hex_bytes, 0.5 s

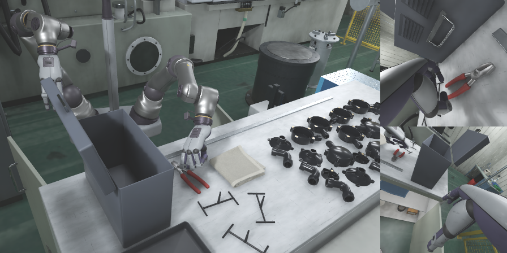R -426 579 956, 0 100 0, 29 0 -96, 106, tips 16 -12 136, 28 115 137, 5 116 138, -18 116 134. L 82 712 763, 29 91 -29, 55 9 83, 8, tips 17 -30 113, 25 -72 114, 6 -36 98, -11 -31 88. Camera 764, 4 57 82, 100 -8 0

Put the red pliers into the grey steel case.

8008008008008008000008008008008008008008008008008008008006B87F19058847288CFED5800800800800800800800800800800800800
